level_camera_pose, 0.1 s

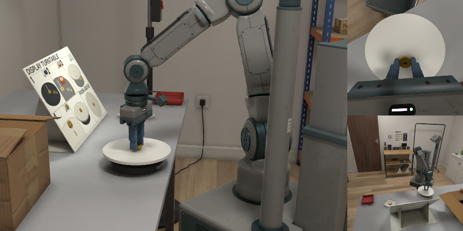R -99 510 1341, 0 100 0, -43 0 -91, 27. Base. Camera 580, 1 30 95, 100 -2 0
R475627585500600500457500409027 B500500500

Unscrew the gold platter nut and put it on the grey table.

R475628585501600499494499400000
